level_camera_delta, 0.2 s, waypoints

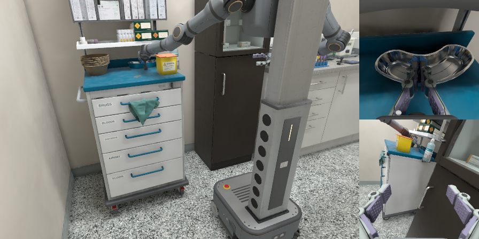R 507 262 1548, -99 7 9, 7 -26 96, 106. L -275 258 1632, -26 39 88, 96 0 28, 2. Camera 1297, -1 41 91, 100 3 0

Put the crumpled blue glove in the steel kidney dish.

R500500500500500500500 L502500500500500500498
